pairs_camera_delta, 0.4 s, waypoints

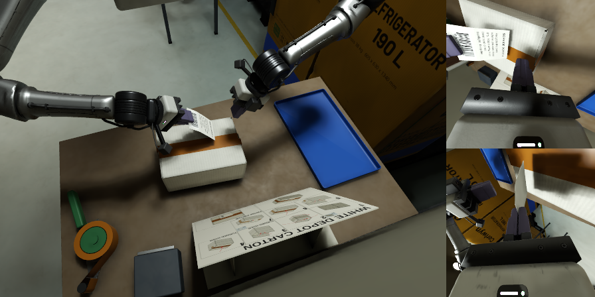R -104 -91 720, 68 3 73, -65 47 59, 0. L 40 -115 753, -48 52 71, 85 8 52, 0. Base. Camera 808, 2 -49 -87

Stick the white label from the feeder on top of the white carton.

R: position x=+2 y=-5 z=+4 rotation rx=+0.2 ry=-0.2 rz=-1.0 grip=-1 | L: position x=+0 y=+0 z=+0 | base forward=+0 left=+0 turn_left=+0.0
